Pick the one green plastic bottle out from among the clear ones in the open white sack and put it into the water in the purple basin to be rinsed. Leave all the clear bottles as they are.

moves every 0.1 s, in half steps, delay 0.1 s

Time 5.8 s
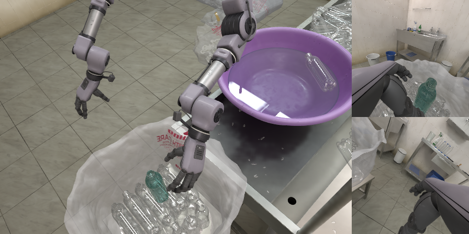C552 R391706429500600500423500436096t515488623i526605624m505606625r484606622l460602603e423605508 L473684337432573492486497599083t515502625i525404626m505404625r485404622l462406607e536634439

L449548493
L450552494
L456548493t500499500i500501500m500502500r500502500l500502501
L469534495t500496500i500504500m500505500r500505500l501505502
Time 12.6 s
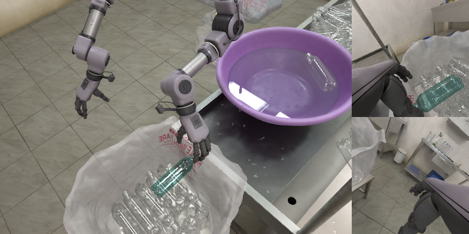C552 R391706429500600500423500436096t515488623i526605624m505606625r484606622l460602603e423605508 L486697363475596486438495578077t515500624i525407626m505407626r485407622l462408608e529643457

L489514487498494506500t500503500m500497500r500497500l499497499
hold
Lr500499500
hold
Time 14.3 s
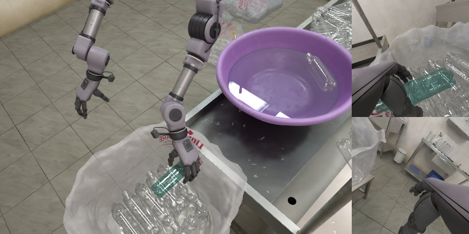C552 R391706429500600500423500436096t515488623i526605624m505606625r484606622l460602603e423605508 L477720356468593481434493575067t515494624i524412625m505412625r486413622l463413609e510636448

Lt500496500i499506500m500505500r500505500l501503500
Lt500496500m500505500r500505500l501503500
Lt500496500i500505500m500505500r500505500l501504500
Lt500496500i500505500m500505500r500505500
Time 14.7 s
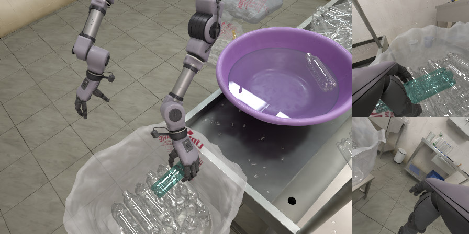C552 R391706429500600500423500436096t515488623i526605624m505606625r484606622l460602603e423605508 L476720356468593481434493575056t515489624i524418625m505419625r486419622l465419610e510636448

Lt500496500i500505500m500505500r500505500l501503500
Lt500501500i500499500m500505500r500505500l501504500
Lt500496500i500501500m500500499l501504500
Lt501491500i500503500r500501500
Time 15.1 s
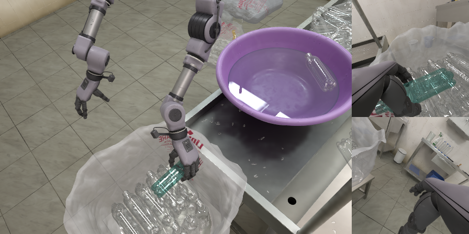C552 R391706429500600500423500436096t515488623i526605624m505606625r484606622l460602603e423605508 L476720356468593481434493575051t515489624i523421625m505424626r487425622l466424610e510636448

Lm500499500
Lt500491499i500504500m500502500l500501500
L500494500m500503500l500501500
L500484500
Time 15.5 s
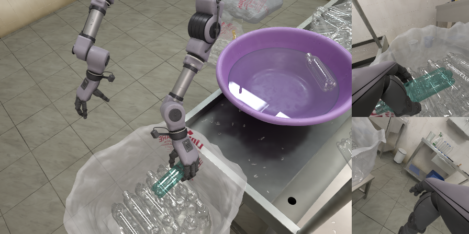C552 R391706429500600500423500436096t515488623i526605624m505606625r484606622l460602603e423605508 L476719356468593481434493575049t515486625i523421626m505422625r487424622l466426610e510636448

L502468504t500493499
L503454512i500504499
L506440522500498497500
L508430533500496497500
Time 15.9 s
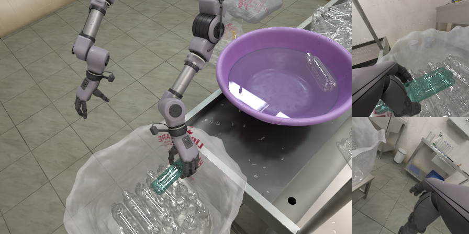C552 R391706429500600500423500436096t515488623i526605624m505606625r484606622l460602603e423605508 L477713357468593480434493575049t515486624i523422626m505423625r487424622l466427610e514639451

L512422545500494497500
L520418558499494494500
L525422568497492493500
L532424572499490492500
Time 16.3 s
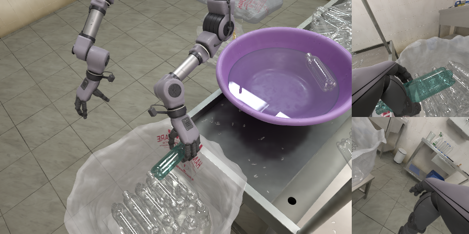C552 R391706429500600500423500436096t515488623i526605624m505606625r484606622l460602603e423605508 L480698366472593479431495572049t515486624i523422625m505423625r487424622l466427610e524644460

L535430575499488492500
L541434574499488492500
L547438578498486489500
L553444577498486489500
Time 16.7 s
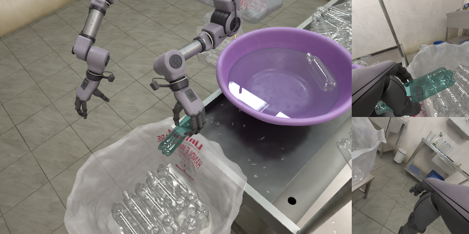C552 R391706429500600500423500436096t515488623i526605624m505606625r484606622l460602603e423605508 L487683381478594475425501567049t515486624i523422625m505423625r487424622l466427610e532648472

L558446576498484489500
L564450576498484489500
L568456573497484488500
L573462573497484488500
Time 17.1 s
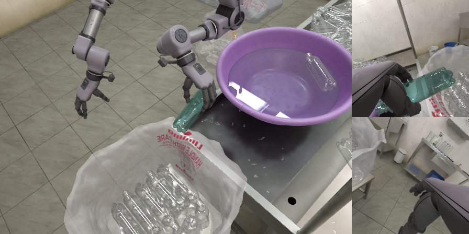C552 R391706429500600500423500436096t515488623i526605624m505606625r484606622l460602603e423605508 L498672395487595472420506560049t515486624i523422625m505423625r487424622l466427610e537649483

L579468569497484488500
L584474565498484486500
L587484560499484487500
L591490558498484489500
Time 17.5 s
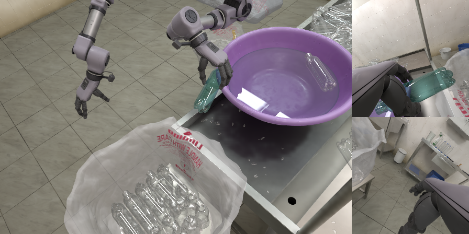C552 R391706429500600500423500436096t515488623i526605624m505606625r484606622l460602603e423605508 L516664411499595469414516549049t515486624i523422625m505423625r487424622l466427610e547647495

L596498552497484488500
L597506547497484488500
L590512540498486489500
L574516531499490492500
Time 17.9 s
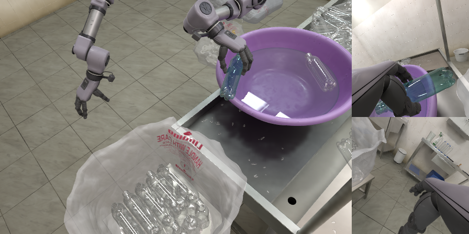C552 R391706429500600500423500436096t515488623i526605624m505606625r484606622l460602603e423605508 L536663422511594468411523539049t515486624i523422625m505423625r487424622l466427610e564641503

L549516518
L521508508
L504502501500498500500
hold
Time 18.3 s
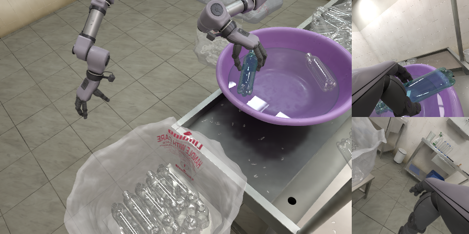C552 R391706429500600500423500436096t515488623i526605624m505606625r484606622l460602603e423605508 L547666426515593467410527535049t515486624i523422625m505423625r487424622l466427610e576634506

hold
L520510507500498497500
L544522514501496496500
L569538517499494494500
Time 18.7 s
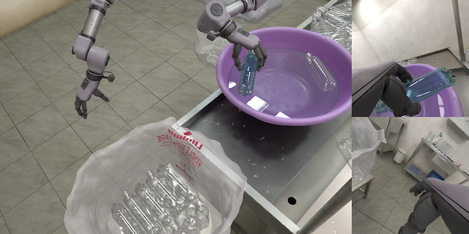C552 R391706429500600500423500436096t515488623i526605624m505606625r484606622l460602603e423605508 L548667427516593468410527534049t515486624i523422625m505423625r487424622l466427610e577634506

L580550516499494494500
L580566516500494497500
L569574513500496497500
L555578513
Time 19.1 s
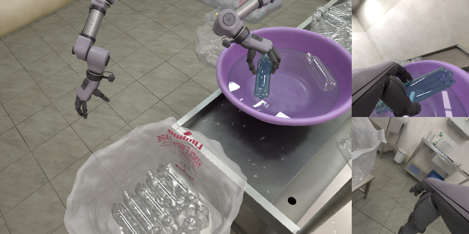C552 R391706429500600500423500436096t515488623i526605624m505606625r484606622l460602603e423605508 L561675430520592468410531530049t515486624i523422625m505423625r487424622l466427610e590623505

L539578511
L525566510
L515556506
L509540504
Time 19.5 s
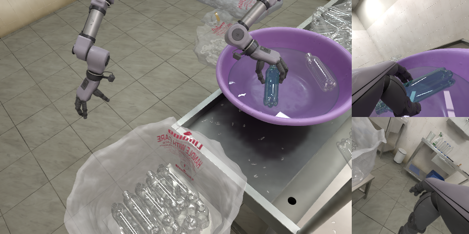C552 R391706429500600500423500436096t515488623i526605624m505606625r484606622l460602603e423605508 L572692432522592468410532529049t515486624i523422625m505423625r487424622l466427610e591622507

L503526502
L502514501
hold
hold
